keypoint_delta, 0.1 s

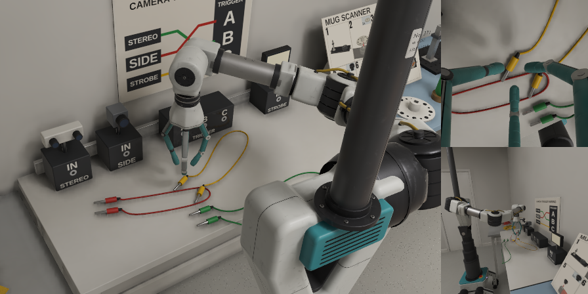R -30 930 1031, 0 100 0, 87 0 -49, 34, tips 0 -23 200, 20 11 200, -20 11 200. Camera 995, 4 64 77, 100 -7 0

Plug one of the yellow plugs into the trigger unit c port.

R497537500497500501506499498t500500500i500500500m500500500
